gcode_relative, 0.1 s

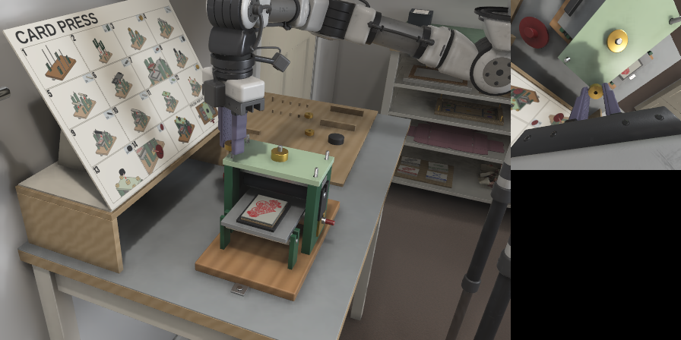R 651 422 196, 0 1 -100, -86 52 1, 24. Base. Camera 357 1095 550, 30 -82 -48, -93 -37 4

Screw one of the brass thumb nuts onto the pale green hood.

G91 G1 X0.2 Y0.3 Z-0.7 A0.0 B0.0 C0.0 S11.9
